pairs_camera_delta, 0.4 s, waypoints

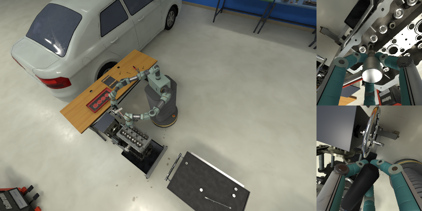R -613 14 1870, -10 61 79, 75 -47 46, 5, tips 0 -10 146, 9 5 147, -9 5 147. L -347 263 1677, -1 60 80, 63 63 -46, 15, tips 0 21 146, 12 -5 145, -12 -5 145. Base. Camera 2515, -9 -49 -87

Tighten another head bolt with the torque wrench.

R: position x=+23 y=-10 z=+16 rotation rx=-0.4 ry=+0.1 rz=-0.1 grip=-5 thumb thumb_x=+0 thumb_y=+4 thumb_z=-2 index index_x=+0 index_y=+0 index_z=-1 middle middle_x=+1 middle_y=-5 middle_z=-1 | L: position x=+2 y=-1 z=+0 rotation rx=-1.1 ry=+2.1 rz=+4.0 grip=+11 thumb thumb_x=+1 thumb_y=-35 thumb_z=-24 index index_x=-30 index_y=+26 index_z=-32 middle middle_x=+27 middle_y=+21 middle_z=-25 | base forward=+0 left=+0 turn_left=+0.0
